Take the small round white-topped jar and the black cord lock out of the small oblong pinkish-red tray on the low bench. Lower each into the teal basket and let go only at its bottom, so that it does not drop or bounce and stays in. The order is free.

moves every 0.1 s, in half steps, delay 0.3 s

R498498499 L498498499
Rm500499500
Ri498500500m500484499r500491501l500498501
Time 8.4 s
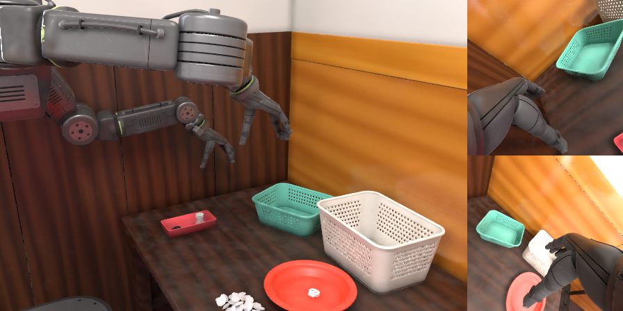C519 R516570498500600500588500547081t513490603i518589604m503590605r489590602l476588586e493513412 L487616584500600500411500454081t513510603i518411604m503411605r489410602l476412586e396574549

Ri496500500m500463488r500464495l502480506
Ri496500500m501454468r502447472l505455497
Rm502466464r502458456l506449473
Rm501485474r502482464l503469461
Rm501496489l502491469
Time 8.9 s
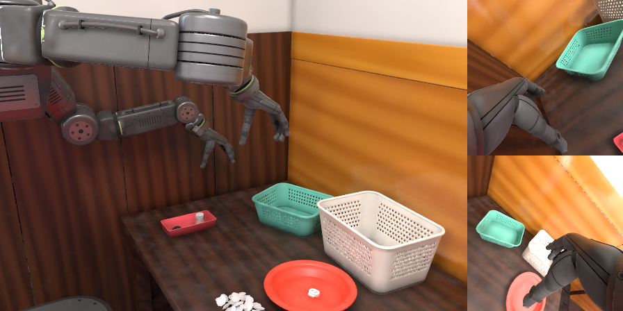C519 R516570498500600500588500547068t513490603i514589604m504551591r489551595l478564591e493513412 L487616584500600500411500454081t513510603i518411604m503411605r489410602l476412586e396574549

Rm500499494l500500489
Rr500500496l500501496
Rr500500498l500500498 L504492500501500498500
Rr500500498 L528466497505504493500e517488512
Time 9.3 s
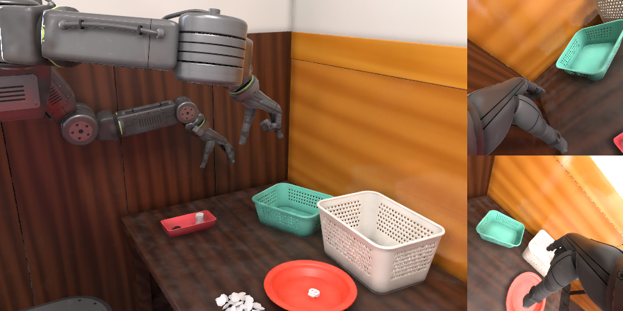C519 R517570498500600500588500547060t513489603i513588604m505536565r491533559l482532552e493513412 L487616584500600500411500454081t513510603i518411604m503411605r489410602l476412586e396574549

Rl501500499 L567420492511510485500e538470527
L608362481518518477500e561448546
L638308472526524470500e580422563
L647272461534528467500e588398573
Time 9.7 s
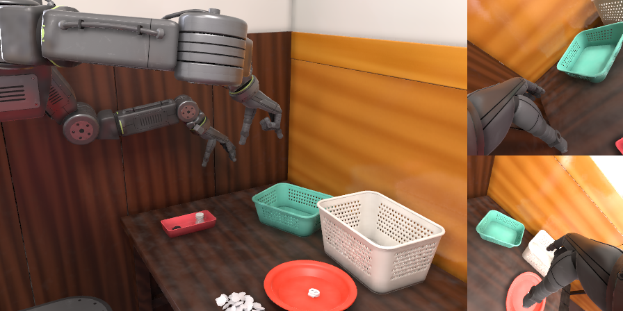C519 R516570498500600500588500547060t513489603i513588604m505536563r492533556l482532550e493513412 L492611584503600502411504455081t513510603i518411604m503411605r489410602l476412586e398573550

L496502498500500500500
hold
hold
hold
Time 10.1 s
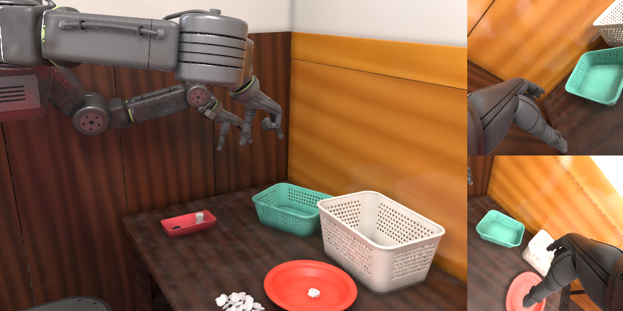C519 R517570498500600500588500547060t513489603i513588604m505536563r492533556l482533550e493513412 L501600583509599507409511460081t513510603i518411604m503410605r489410602l476412586e403568554

hold
R501518518501496498500t500502501i499498501
R506538537502492496500t500505501i499495501
R511566561504488495500
R515582576505486493500t500505501i500497500
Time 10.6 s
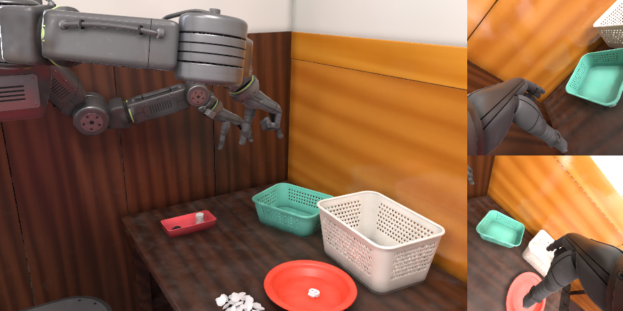C519 R517570498500600500588500547060t513490603i513587604m505536563r492533556l482533550e493513412 L501599582510599508409512460081t513510603i518411604m503410605r489410602l476412586e403568554

R516592585506484492500
R516596590507482490500e496554585
R515596591508480491500
R515596591508480491500t500499500i500498501
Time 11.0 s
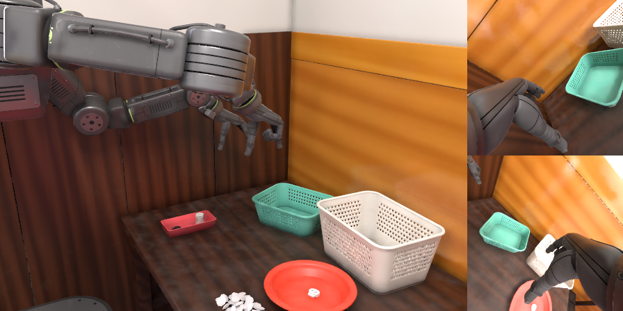C519 R519582510502600502585497553051t513495605i513582605m505536563r492533556l482533550e494520422 L501599582510599508409512460081t513510603i518411604m503410605r489410602l476412586e403568554

R517596592508482491500t500505501i500491501m500500498r500501498l500500499
R516598590507482490500t500499500i500499500m500500499r500501499l500501500
R516592585507482490500t500505501i500495501m500500499r500500499
R513582575507482490500t500498499i500506499m500500501r500500501l500500501
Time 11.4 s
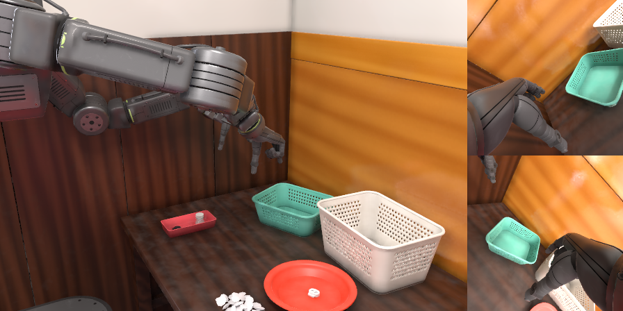C519 R522598525506600506578491562048t513497605i513579606m505536562r492534556l482533550e491529437 L501599582510599508409512460081t513510603i518411604m503410605r489410602l476412586e403568554

R511566561506484492500
R508550547506486492500
R504530530
hold
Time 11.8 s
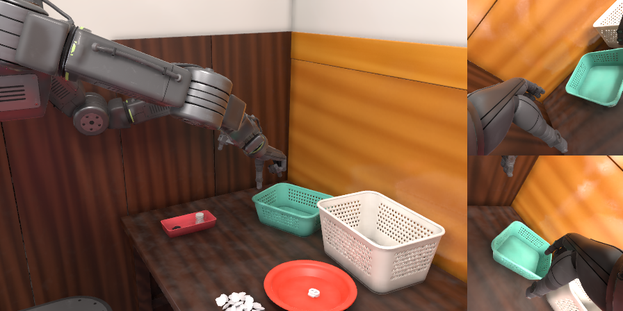C519 R525612538510599510571486569048t513498605i513581605m505536562r492534556l482533550e484539452 L501599582510599508409512460081t513510603i518411604m503410605r489410602l476412586e403568554

hold
hold
R499498497
hold
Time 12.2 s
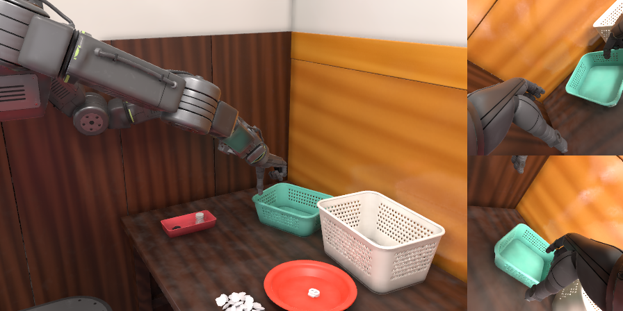C519 R525616542512599512568483571051t513496605i513582605m505536563r492534556l482533550e480542458 L501599582510599508409512460081t513510603i518411604m503410605r489410602l476412586e403568554

hold
hold
R497496497
hold
R497496497
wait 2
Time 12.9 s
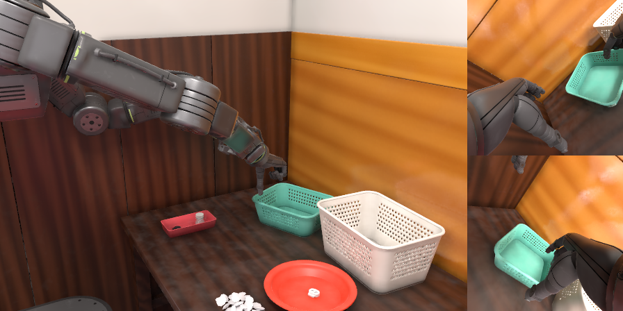C519 R525616542512599512568483571051t513496605i513582605m505536563r492534556l482533550e481542457 L501599582510599508409512460081t513510603i518411604m503410605r489410602l476412586e403568554

L498500499
R496508498e500504504 L498510499e504508502
R498524499e500522504 L498526499e504524502
R498544499e499540506 L498544499e504542502
R499558497e495556507 L500556500e504552500
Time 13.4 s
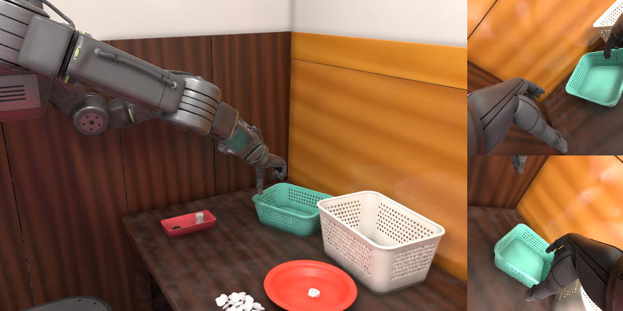C519 R525616542512599512568483571051t513496605i513582605m505536563r492534556l482533550e481542457 L501600582510599508409512460081t513510603i518411604m503410605r489410602l476412586e403569554

R498562499e495560507 L500560500e503554499
R496498498e497502503 L498502499
L498504499
hold
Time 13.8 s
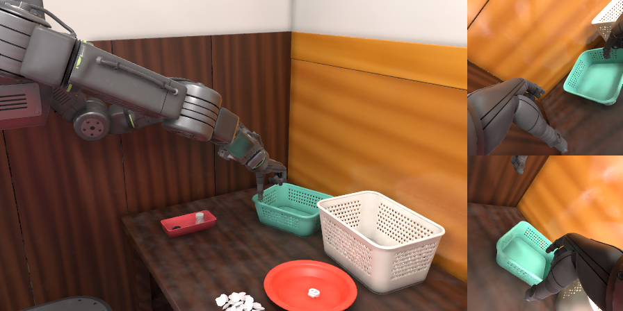C519 R525620542512599512568483571051t513496605i513582605m505536563r492534556l482533550e481545458 L501603582510599508409512461081t513510603i518411604m503410605r489410602l476412586e403572554

hold
hold
L498498499
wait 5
Le509504480
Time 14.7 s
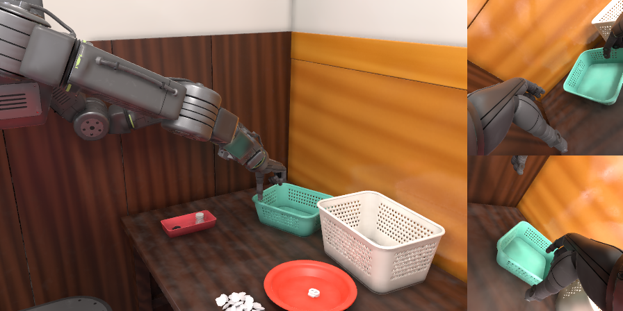C519 R525620542512599512568483571051t513496605i513582605m505536563r492534556l482533550e481545458 L501603582510599508409512460081t513510603i518411604m503410605r489410602l476412586e403572554

Le515508465
hold
hold
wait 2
R498500499 L498500499
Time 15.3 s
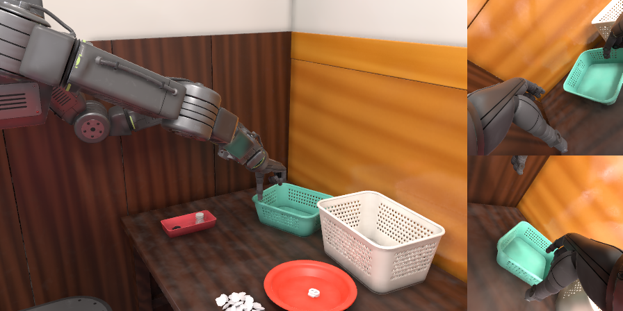C519 R525620542512599512568483571051t513496605i513582605m505536563r492534556l482533550e481545458 L501604582510599507409512460081t513510603i518411604m503410605r489410602l476412586e405573549

R498510499e498512504 L498508499e504510495
R498524499e498526504 L498524499e504526495
R499540497e499542502 L498540499e505542498
R499544497e499546502 L500544500e504546500
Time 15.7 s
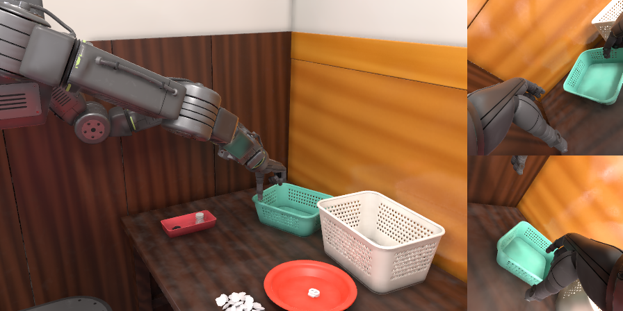C519 R525620542512599512568483571051t513496605i513582605m505536563r492534556l482533550e481545458 L501604582510599508409512460081t513510603i518411604m503410605r489410602l476412586e405574549

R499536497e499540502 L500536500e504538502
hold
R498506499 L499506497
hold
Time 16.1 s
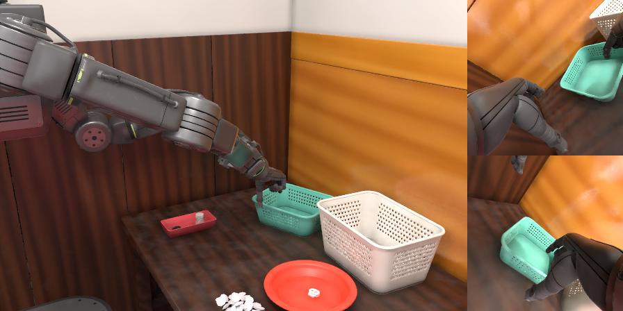C519 R525627542512599512568483571051t513496605i513582605m505536563r492534556l482533550e481552458 L501611582509599508409512460081t513510603i518411604m503410605r489410602l476412586e405580549

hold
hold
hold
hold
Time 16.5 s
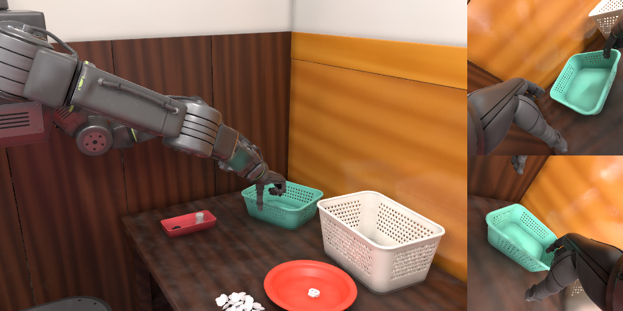C519 R525628542512599512568483571051t513496605i513582605m505536563r492534556l482533550e481553458 L501612582510599508409512460081t513510603i518411604m503410605r489410602l476412586e405582549

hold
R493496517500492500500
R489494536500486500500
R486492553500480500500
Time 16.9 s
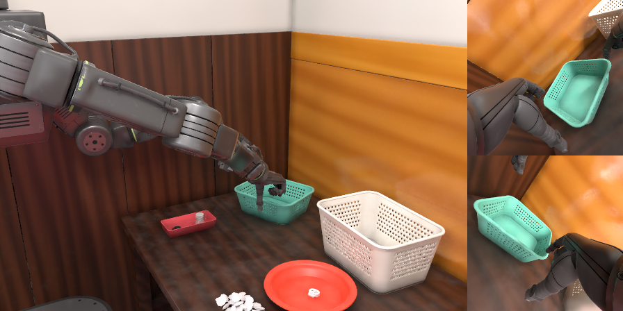C519 R525628542512599512568483571051t513496605i513582605m505536563r492534556l482533550e481553458 L501612582510599508409512460081t513510603i518411604m503410605r489410602l476412586e405582549

R486490557500480500500
R491488542
R495490522503492499500
L498498499
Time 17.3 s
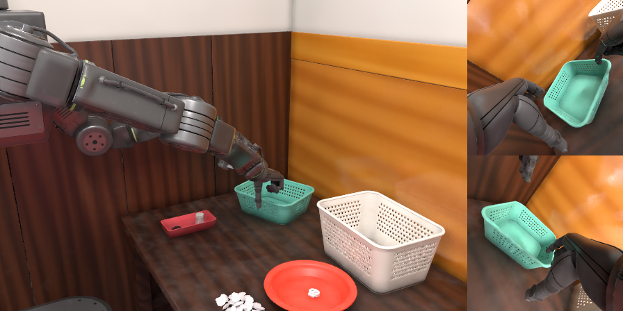C519 R523628549510599513561484577051t513496605i513582605m505536563r492534556l482533550e477552466 L501612582510599508409512460081t513510603i518411604m503410605r489410602l476412586e405582549

hold
R497498497500500500500
hold
hold
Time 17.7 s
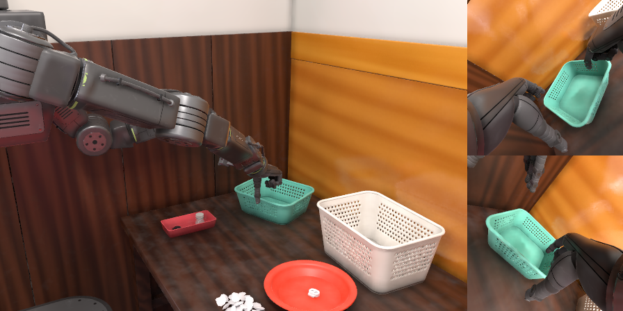C519 R523627552510598514558483579051t513496605i513582605m505536563r492534556l482533550e475552469 L501612582510599508409512460081t513510603i518411604m503410605r489410602l476412586e405582549

hold
R497502497 L499504497
R497516497e499516502 L498516499e504516502
R496534498e499534502 L498534499e504534502
R496550498e498552504 L498552499e504550502
R496556498e496558505 L501558498e503554499
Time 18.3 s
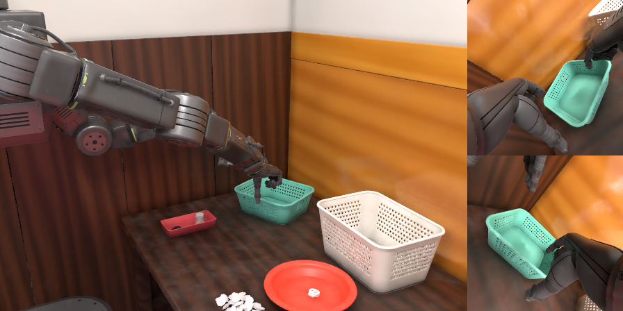C519 R523627552510599514559483579051t513496605i513582605m505536563r492534556l482533550e475552469 L501612582510599508409512460081t513510603i518411604m503410605r489410602l476412586e405582549

R497552497e497556501 L501552498e504552500
R497538497e503544497 L499538497e504544502
L498520499e504526502
hold
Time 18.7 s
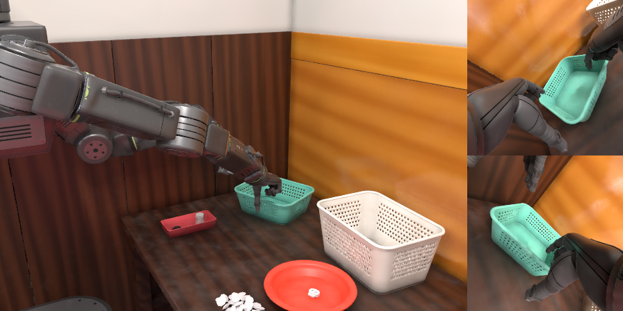C519 R523636552510599514559483579051t513496605i513582605m505536563r492534556l482533550e474561470 L501621582510599508409512460081t513510603i518411604m503410605r489410602l476412586e405591549

hold
hold
hold
R491500492
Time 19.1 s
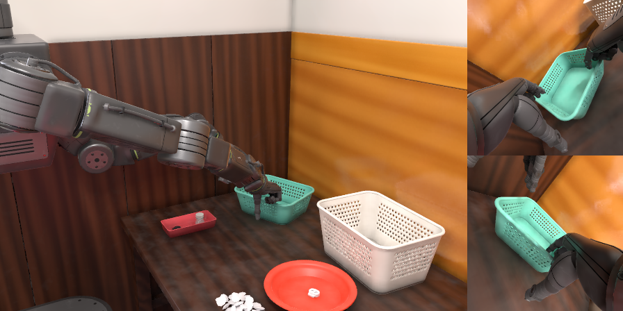C519 R523639552510599514558483579051t513496605i513582605m505536563r492534556l482533550e475564469 L501624582510599508409512460081t513510603i518411604m503410605r489410602l476412586e405594549

R485498485
R480498470
R479498458
R478498445
R476498435
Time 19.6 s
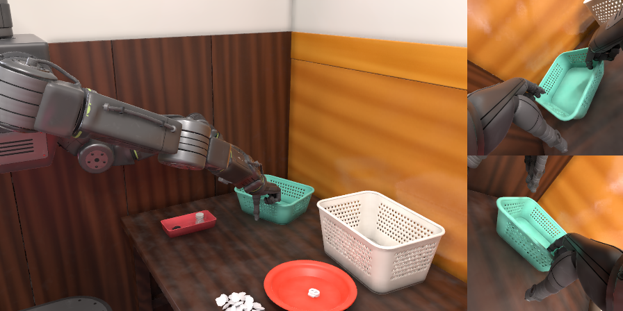C519 R522640551510599514559483579051t513496605i513582605m505536563r492534556l482533550e478564465 L501624582510599508409512460081t513510603i518411604m503410605r489410602l476412586e405594549

R474498424e535498408
R473498412e530498400
R469498404
R468498401
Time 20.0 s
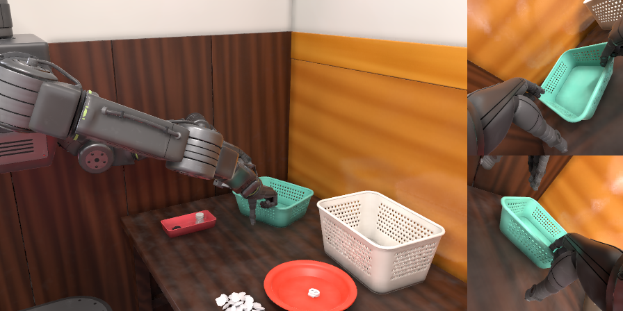C519 R519640542510599514559483579051t513496605i513583605m505536563r492534556l482533550e484564452 L501624582510599508409512460081t513510603i518411604m503410605r489410602l476412586e405594549

R468498401
R468500401
R468500401
R468500401
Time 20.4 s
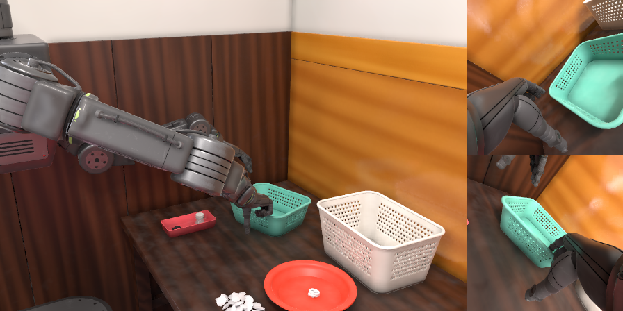C519 R514639527511598514559482579051t513496605i513583605m505536563r492534556l482533550e487565434 L501624582510599508409512460081t513510603i518411604m503410605r489410602l476412586e405594549

R468500401
R470500402e488488412
R472500409
R474500419
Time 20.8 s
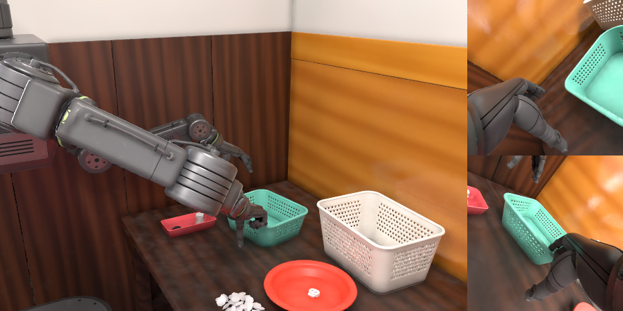C519 R509639511511598514559483579051t513496605i513583605m505536563r492534556l482533550e486565417 L501624582510599508409512460081t513510603i518411604m503410605r489410602l476412586e405594549

R478500434
R483500449
R490500467
Ri500499501
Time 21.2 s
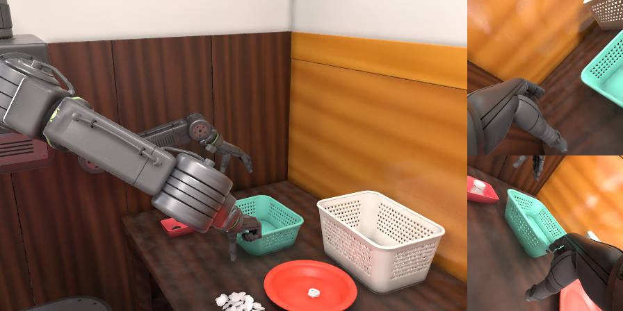C519 R505639496510598514559482579051t513496605i513583605m505536563r492534556l482533550e484563404 L501624582510599508409512460081t513510603i518411604m503410605r489410602l476412586e405594549

hold
hold
Ri500498500
hold
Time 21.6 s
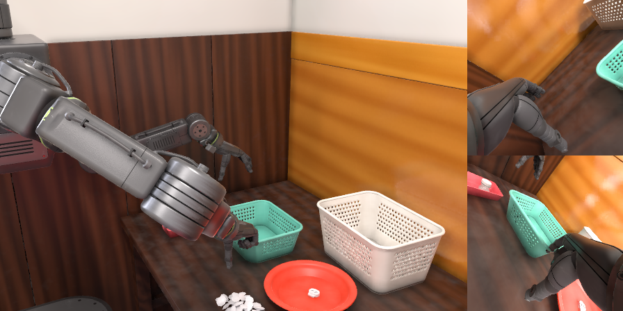C519 R504639491510598514558483579051t513496605i513583605m505536563r492534556l482533550e483562401 L501624582510599508409512460081t513510603i518411604m503410605r489410602l476412586e405594549

hold
hold
R499498502i500501500
hold
hold
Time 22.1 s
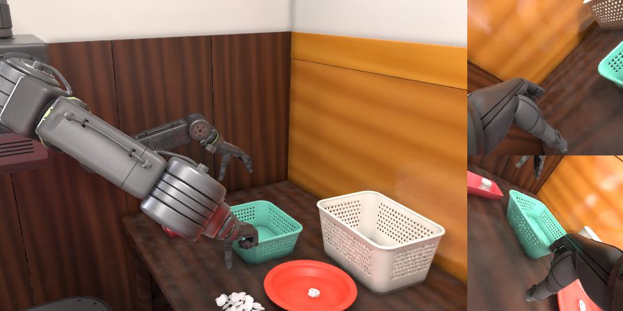C519 R504639491510599514559483579050t513496605i513582605m505536563r492534556l482533550e483562401 L501624582510599508409512460081t513510603i518411604m503410605r489410602l476412586e405594549

R497500501
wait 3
R500494500 L498494499
R500480500e503480503 L498480499e502480501
R500462500e503460503 L500462500e502462501
R498444499e503446503 L500444500e504446502
R498440499e502442501 L497440501e504442502
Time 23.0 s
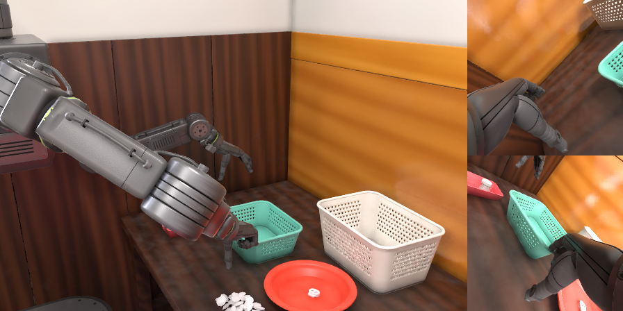C519 R503639491510599514559483579050t513496605i513582605m505536563r492534556l482533550e483562401 L501624582509599508409512460081t513510603i518411604m503410605r489410602l476412586e405594549

R498444499e501446503 L497444501e502444501
R498458499e500458504 L497458501e501452498
Re500476504
hold
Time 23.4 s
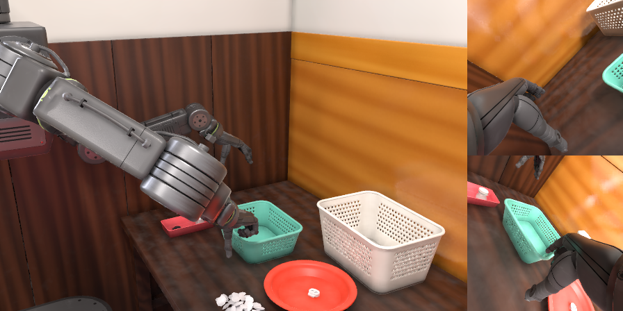C519 R504630491510599514559483579050t513496605i513582605m505536563r492534556l482533550e483553401 L501614582510599508409512460081t513510603i518411604m503410605r489410602l476412586e405585549

hold
hold
hold
R491486522497500501500t500503498i500497497
R480474546t500507494i500490489
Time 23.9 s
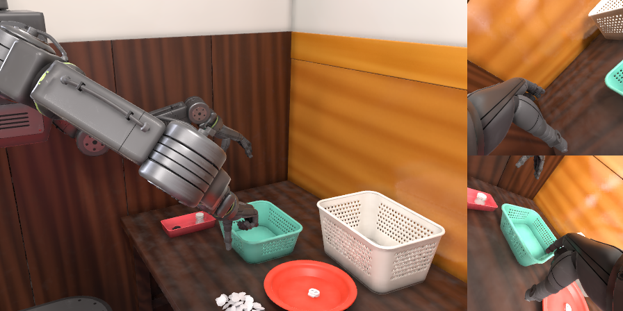C519 R503627491510599514559483579050t513496605i513582605m505536563r492534556l482533550e483550401 L501612582509599508409512460081t513510603i518411604m503410605r489410602l476412586e405582549

R463472580496502505500t500512486i500489486
R453478604494502504500t500510488i501490489
R446488620493502506500t500509492i500497495e518522615
R443496628494502504500t499503497i500497499e511524627
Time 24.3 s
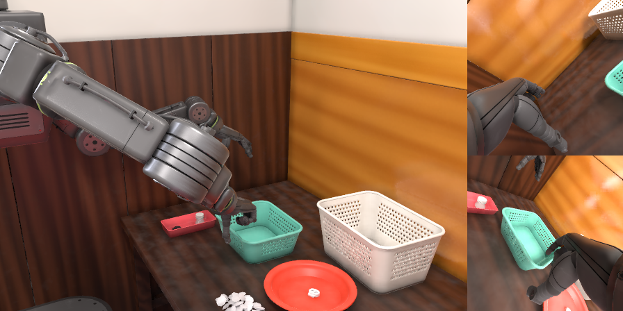C519 R501624497509599513559484579036t513505598i513571596m505536563r492534556l482533550e485550405 L501612582510599508409512460081t513510603i518411604m503410605r489410602l476412586e405582549

R440502629494502504500t500503499i500499500e501526633
R439506631494502504500t500505499i500494499m500500499r500500499l500500499e491526638
R440510629494502504500t500501500i500498500m501500500e479526639
R442516630494502504500t501504499i501495499m500500499
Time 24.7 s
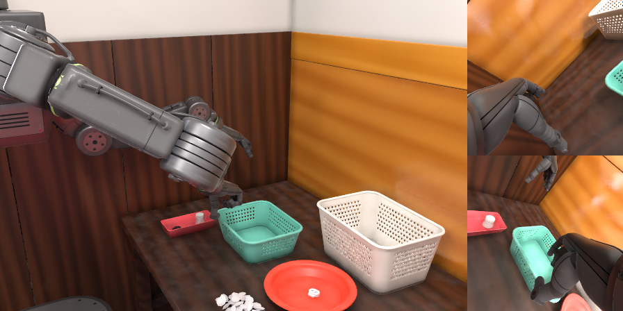C519 R492623517506599509560489579027t513512590i513566591m505536563r492534556l482533550e487554425 L501612582510599508409512460081t513510603i518411604m503410605r489410602l476412586e405582549

R441526627494504504500t501499501i500501501m500501500
R443536621493504506500r500500501l500500501
R450550605m500500501
R462562584496502505500
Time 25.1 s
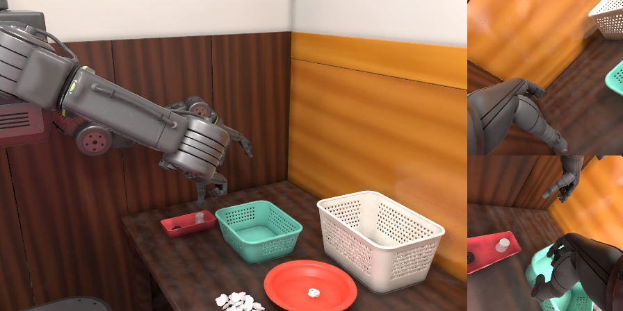C519 R482626538504600504562494579021t514516590i514562591m505536562r492534555l482533549e482558447 L501612582510599508409512460081t513510603i518411604m503410605r489410602l476412586e405582549

R475566552497502503500
R488560528497502503500
R495542507e463524519
Re482516507
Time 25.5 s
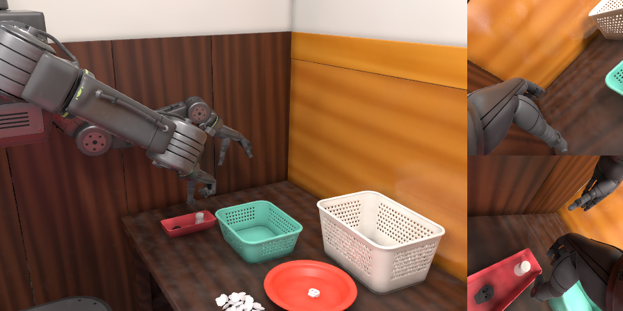C519 R475635553501600501563499578024t514514591i514564592m505537563r492534556l482533550e470563465 L501612582510599508409512460081t513510603i518411604m503410605r489410602l476412586e405582549

R499506497500500500500
R501500498
hold
hold
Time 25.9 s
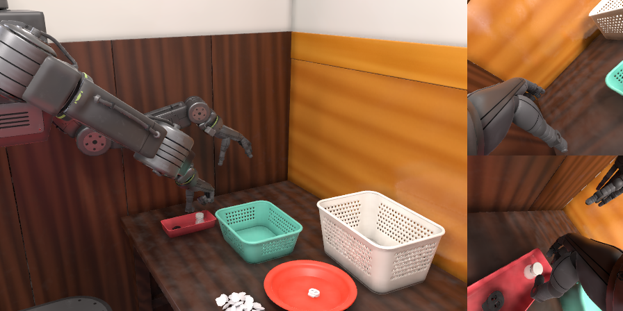C519 R474641554500600500563500577024t514514591i514564592m505537563r492534556l482533550e466566467 L501612582510599508409512460081t513510603i518411604m503410605r489410602l476412586e405582549

R501510498e487514501
R501524498e475522502
R501534498e469524506
R501534498
R498528499
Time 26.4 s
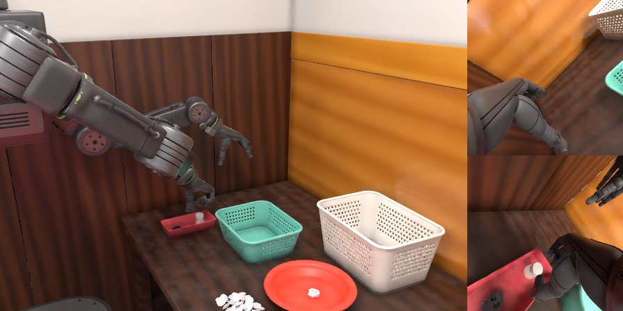C519 R474642554500600500563500577024t514514591i514564592m505537563r492534556l482533550e464567467 L501612582510599508409512460081t513510603i518411604m503410605r489410602l476412586e405582549

R499520497
R498510499
hold
hold
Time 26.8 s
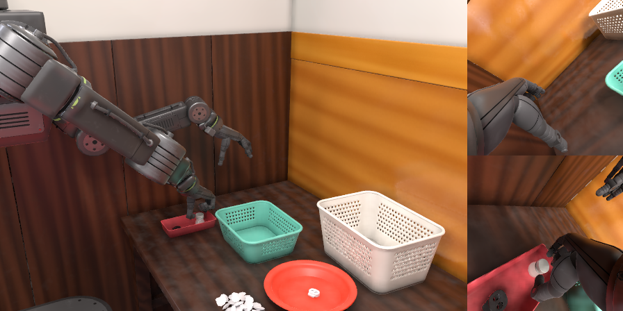C519 R475647554500600500563500577024t514514591i514564592m505537563r492534556l482533550e460570468 L501612582510599508409512460081t513510603i518411604m503410605r489410602l476412586e405582549

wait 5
R500496496
hold
hold
R500498500
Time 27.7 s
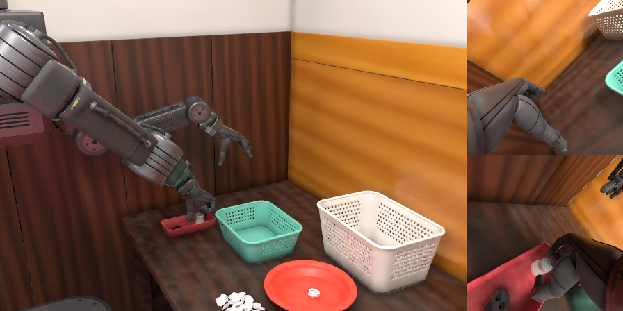C519 R474648554500600500563500577024t514514591i514564592m505537563r492534556l482533550e460570468 L501612582510599508409512460081t513510603i518411604m503410605r489410602l476412586e405582549

hold
Rt500503500i500497500
Rt500505500i500495500
Ri500495500
